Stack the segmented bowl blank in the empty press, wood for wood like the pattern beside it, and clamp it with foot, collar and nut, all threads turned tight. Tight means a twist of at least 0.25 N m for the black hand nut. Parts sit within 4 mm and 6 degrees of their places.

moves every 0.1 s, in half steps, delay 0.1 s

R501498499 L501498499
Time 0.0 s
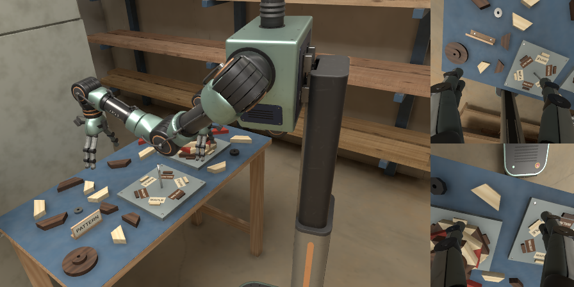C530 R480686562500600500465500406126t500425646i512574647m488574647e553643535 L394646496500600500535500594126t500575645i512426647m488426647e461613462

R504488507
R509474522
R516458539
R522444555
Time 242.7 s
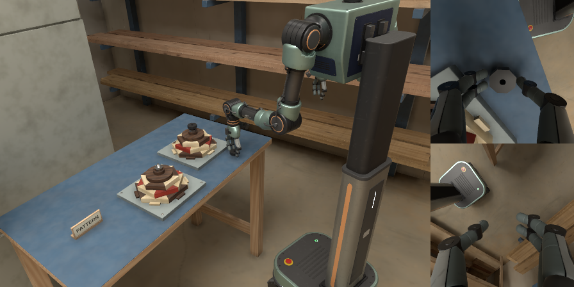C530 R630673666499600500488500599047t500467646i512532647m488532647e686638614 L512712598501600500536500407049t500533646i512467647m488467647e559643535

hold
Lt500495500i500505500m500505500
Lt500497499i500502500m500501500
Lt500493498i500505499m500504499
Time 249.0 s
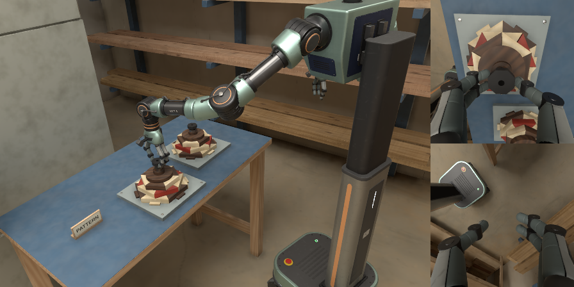C530 R630673666500600500488500599047t500467646i512532647m488532647e686638614 L431680532499600499422500563040t500529645i512472647m488472646e504607503

L503502500500504500500
L503500500500530500500
L503498500500562500500
L503500500501588501500
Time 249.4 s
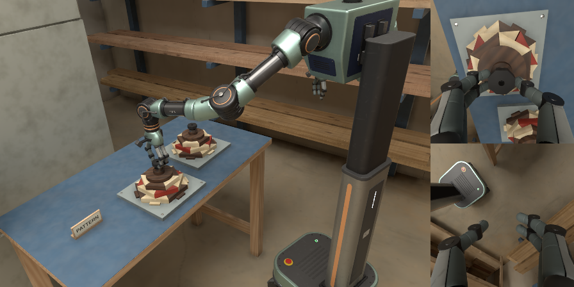C530 R630673666500600500488500599047t500467646i512532647m488532647e686638614 L431680532499600499439501579040t500529645i512472647m488472646e504607503

L504498499501604501500
L504498499500612500500
L503500500500610500500
L504498499500610500500t500490498i500508498m500507499
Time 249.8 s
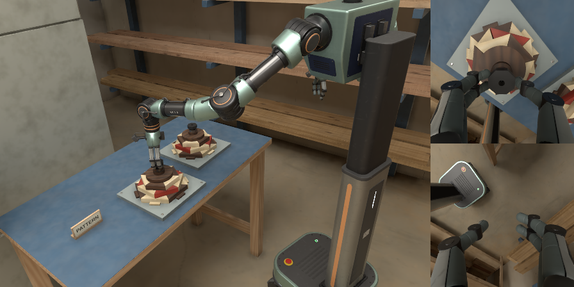C530 R630673666500600500488500599047t500467646i512532647m488532647e686638614 L431680533499600500516500599040t500529645i512472647m488472646e504607503

L504498499500610500500
L504500499500612500500
L504500499501610501500
L503498497501612501500
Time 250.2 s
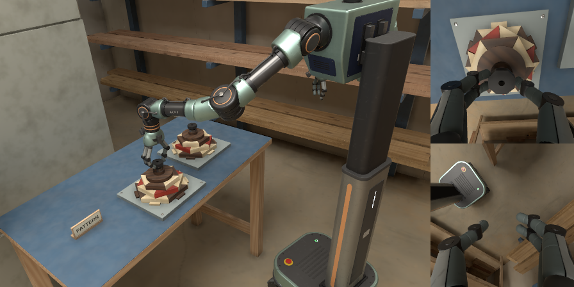C530 R630673666500600500488500599047t500467646i512532647m488532647e686638614 L431680533499600501584500555040t500529645i512472646m488472646e504607502

L503498497500612500500
L501500499499612499500m500506499
L501500499500612500500
L503498497500612500500t500490498i500507498
